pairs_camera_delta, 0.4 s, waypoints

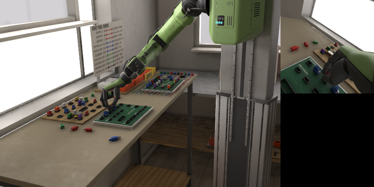R -141 60 1471, -10 99 13, -99 -10 -1, 3, tips 15 37 124, 23 50 124, 7 59 126, -10 43 56. Base. Camera 545, -4 -95 -30

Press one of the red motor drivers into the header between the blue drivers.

position x=+0 y=+7 z=+1 rotation rx=+3.0 ry=+0.7 rz=-0.4 grip=-3 thumb thumb_x=-1 thumb_y=+12 thumb_z=-4 index index_x=-1 index_y=-2 index_z=-1 middle middle_x=-1 middle_y=-10 middle_z=-4 ring ring_x=+0 ring_y=+0 ring_z=+0 | base forward=+0 left=+0 turn_left=+0.0
